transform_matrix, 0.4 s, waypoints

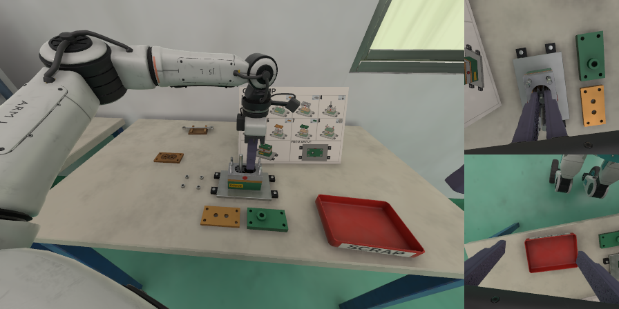R 400 -259 273, 0 1 -100, 0 100 1, 128. L 505 128 107, 0 0 -100, -95 -32 0, 11. Base. Head 24 38. Camera 149 35 429, 72 32 -62, 40 -92 0
right matrix: -1.000 0.000 -0.004 0.400 0.000 1.000 0.009 -0.259 0.004 0.009 -1.000 0.273; gripper: 0.128
left matrix: 0.323 -0.947 0.001 0.505 -0.947 -0.323 -0.005 0.128 0.005 0.000 -1.000 0.107; gripper: 0.011
base: 0.000 0.000 0.000
head: 0.414 0.668

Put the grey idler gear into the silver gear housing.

right matrix: -1.000 0.000 -0.004 0.400 0.000 1.000 0.008 -0.259 0.004 0.008 -1.000 0.273
left matrix: 0.323 -0.946 0.000 0.505 -0.946 -0.323 -0.004 0.128 0.004 0.001 -1.000 0.101; gripper: 0.000
head: 0.412 0.667
